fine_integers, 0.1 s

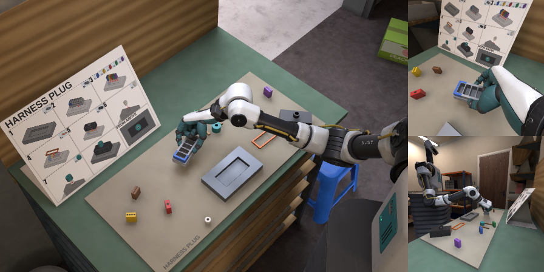R 556 -324 83, 16 52 -84, 95 -33 -2, 20, tips 15 22 124, 16 71 125, 6 44 69, -10 40 62, -21 40 56. Base. Camera 356 480 1247, 11 -59 -80, -98 -20 1
55594,-32383,8253,-22169,-15715,-6412,2043,1514,2207,12420,1631,7122,12519,624,4378,6937,-988,3992,6172,-2125,3972,5606,0,0,0

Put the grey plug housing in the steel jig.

50243,-31366,8484,-22981,-14716,-6314,594,1707,4264,11919,1731,5022,11919,624,4378,6637,-987,3992,5872,-2025,4072,5405,0,11,1
